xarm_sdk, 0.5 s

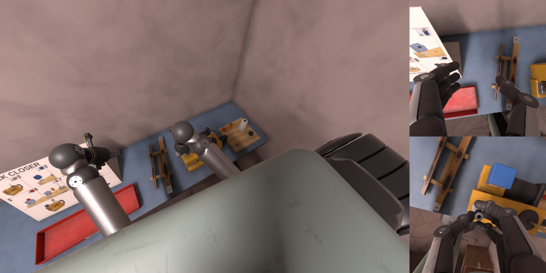R 429 -61 226, 21 2 -98, 45 -89 8, 11, tips 0 -13 145, 23 3 144, 0 15 147, -23 0 145. L 524 264 253, 40 -4 -92, -9 -100 1, 68, tips 0 44 145, 23 -42 147, 0 -42 147, -23 -42 147. Base. Camera 116 -28 842, 48 -22 -85, -41 -91 0
right.set_servo_cartesian([429.5, -60.9, 225.8, 175.6, -11.6, 27.4])
right.set_gripper_position(72)
right.move_thumb(0.0, -13.1, 144.6)
right.move_index(23.0, 3.2, 144.4)
right.move_middle(0.0, 15.3, 146.6)
right.move_ring(-23.0, -0.1, 144.5)
left.set_servo_cartesian([524.3, 263.7, 252.6, 179.6, -23.8, -5.2])
left.set_gripper_position(460)
left.move_thumb(0.0, 43.9, 144.8)
left.move_index(23.0, -41.9, 146.8)
left.move_middle(0.0, -42.0, 146.9)
left.move_ring(-23.0, -41.8, 146.7)
base.move(0.0, 0.0, 0.0)

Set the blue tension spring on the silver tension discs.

right.set_servo_cartesian([428.8, -61.2, 213.7, 175.6, -11.6, 27.5])
right.set_gripper_position(0)
right.move_thumb(0.0, -8.0, 142.7)
right.move_index(23.0, 3.0, 144.5)
right.move_middle(0.0, 5.5, 143.0)
right.move_ring(-23.0, 0.4, 144.3)
left.set_servo_cartesian([524.1, 263.4, 252.7, 179.7, -23.8, -5.2])
left.set_gripper_position(463)
left.move_thumb(0.0, 44.6, 145.2)
left.move_index(23.0, -42.3, 147.1)
left.move_middle(0.0, -41.8, 147.0)
left.move_ring(-23.0, -41.9, 147.0)
base.move(0.1, 0.0, 0.0)
